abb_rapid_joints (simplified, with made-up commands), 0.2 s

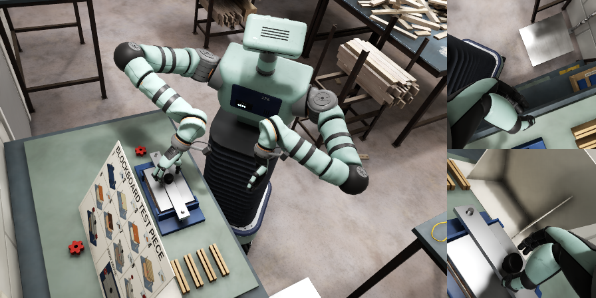R joints 121 64 -99 121 104 -101 148, 513 -168 936, -3 2 -100, 84 -53 -4, 50, tips 12 8 105, 17 70 106, 3 71 106. L joints 86 50 -53 134 119 -130 -56, 453 90 948, 83 -23 -52, 47 -22 85, 13, tips 13 -26 104, 18 -52 105, 4 -52 105. Torso joints 162. Base. Camera 1129 102 1830, -66 -12 -74, -32 94 14
T_ROB_R: MoveAbsJ [120.5,63.8,-99.4,121.1,104.2,-101.3,147.7], v10, fine, tool0;
T_ROB_R: g_MoveTo 50.1;
T_ROB_R: Set_thumb [12.4,8.0,104.8];
T_ROB_R: Set_index [17.4,70.3,105.6];
T_ROB_R: Set_middle [3.1,70.9,105.7];
T_ROB_L: MoveAbsJ [85.8,50.4,-53.5,133.9,118.8,-129.8,-56.4], v10, fine, tool0;
T_ROB_L: g_MoveTo 13.3;
T_ROB_L: Set_thumb [12.9,-26.1,104.2];
T_ROB_L: Set_index [17.6,-51.8,104.8];
T_ROB_L: Set_middle [3.7,-52.2,105.4];
Set_torso [161.7];
Set_base [0.0,0.0,0.0];

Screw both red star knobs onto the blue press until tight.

T_ROB_R: MoveAbsJ [123.6,64.7,-98.5,120.2,108.4,-102.8,145.8], v150, fine, tool0;
T_ROB_R: g_MoveTo 50.5;
T_ROB_R: Set_thumb [12.4,8.1,104.9];
T_ROB_R: Set_index [17.3,70.6,105.6];
T_ROB_R: Set_middle [3.2,71.0,105.7];
T_ROB_L: g_MoveTo 13.2;
T_ROB_L: Set_thumb [12.9,-25.8,104.4];
T_ROB_L: Set_index [17.7,-51.8,104.8];
T_ROB_L: Set_middle [3.7,-52.6,105.4];
Set_base [0.0,-0.1,0.0];
